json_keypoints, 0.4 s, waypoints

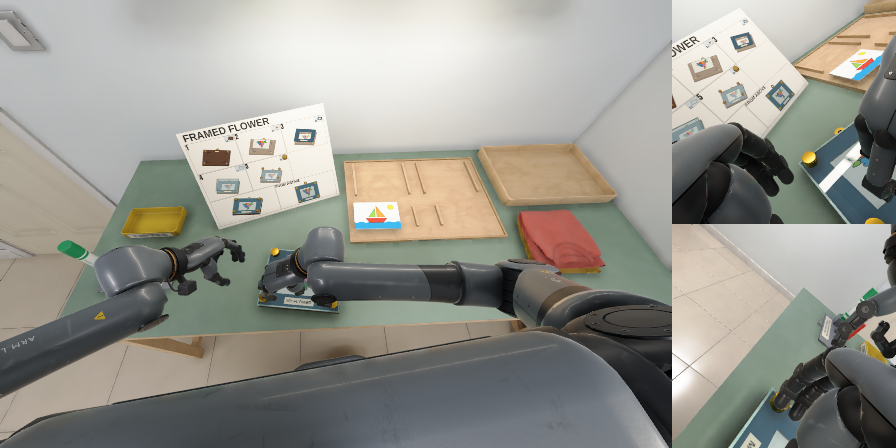R 336 82 847, 1 1 -100, 10 99 1, 42, tips 17 17 124, 26 76 125, 6 76 124, -13 40 67. L 399 201 894, -10 -20 -97, -91 40 1, 45, tips 17 -16 124, 26 -77 125, 6 -77 125, -13 -41 66. Base. Head -9 57. Camera 119 -11 1470, 54 -8 -84, -16 -99 0
{"right": {"points": [335.6, 81.2, 967.5, 333.1, 50.9, 847.3, 339.4, 112.8, 847.7], "thumb": [16.7, 17.3, 123.5], "index": [26.2, 76.4, 124.5], "middle": [5.6, 75.6, 124.4], "ring": [-13.1, 40.2, 66.7]}, "left": {"points": [411.5, 225.7, 1011.3, 369.8, 214.3, 894.8, 428.8, 188.2, 894.1], "thumb": [17.3, -15.9, 123.8], "index": [26.3, -77.3, 124.8], "middle": [5.6, -76.6, 124.5], "ring": [-13.1, -40.5, 66.4]}, "base": [0.0, 0.0, 0.000], "head": [-0.156, 0.996]}

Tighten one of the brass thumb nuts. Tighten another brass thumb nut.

{"right": {"points": [328.8, 47.8, 963.9, 341.3, 25.0, 843.6, 314.9, 72.3, 844.1], "thumb": [16.8, 21.1, 123.0], "index": [26.2, 73.8, 124.5], "middle": [5.6, 73.0, 124.4], "ring": [-13.3, 40.3, 65.9]}, "left": {"points": [385.8, 203.0, 993.5, 352.7, 193.3, 875.3, 406.1, 177.5, 874.7], "thumb": [17.3, -23.4, 122.9], "index": [26.2, -71.6, 124.3], "middle": [5.6, -71.4, 124.0], "ring": [-13.2, -40.5, 66.3]}, "base": [0.1, 0.0, 0.000]}
